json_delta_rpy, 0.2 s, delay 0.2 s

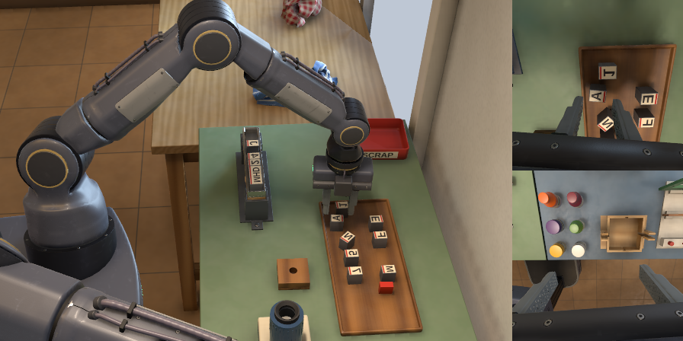R 347 -460 1127, 0 0 -100, 0 -100 0, 110. L 573 215 849, 0 0 -100, 98 -19 0, 38. Base. Camera 271 -749 1912, 10 71 -69, 99 -14 0

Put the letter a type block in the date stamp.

{"right": {"position": {"x": -0.3, "y": 0.1, "z": 0.1}}, "left": {"position": {"x": -0.1, "y": -0.2, "z": -15.5}}}
